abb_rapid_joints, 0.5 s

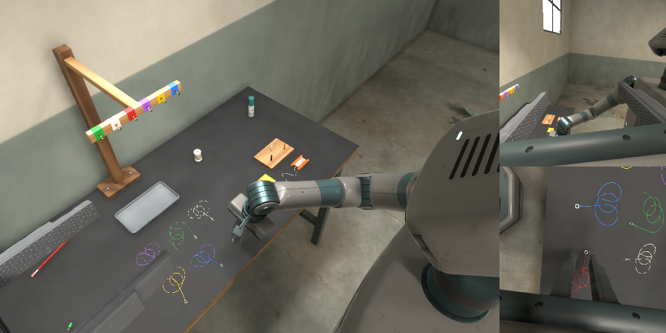R joints 26 30 -50 119 -151 98 -33, 513 -140 45, 28 6 -96, 96 1 28, 24. L joints 53 36 23 133 -52 84 24, 345 209 677, 6 -100 -7, -97 -8 24, 128. Torso joints 787. Camera 120 259 1003, 44 -50 -75, -75 -66 0
T_ROB_R: MoveAbsJ [26.4,29.7,-50.2,119.1,-151.1,97.9,-32.9], vmax, fine, tool0;
T_ROB_R: g_MoveTo 23.7;
T_ROB_L: MoveAbsJ [53.1,36.3,22.8,133.1,-51.9,84.4,24.0], vmax, fine, tool0;
T_ROB_L: g_MoveTo 128.0;
Set_torso [786.7];

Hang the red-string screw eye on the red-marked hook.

T_ROB_R: MoveAbsJ [39.3,27.8,-58.7,102.7,-132.8,99.6,-29.6], vmax, fine, tool0;
T_ROB_L: MoveAbsJ [53.1,36.4,22.9,133.3,-51.7,84.3,24.2], vmax, fine, tool0;
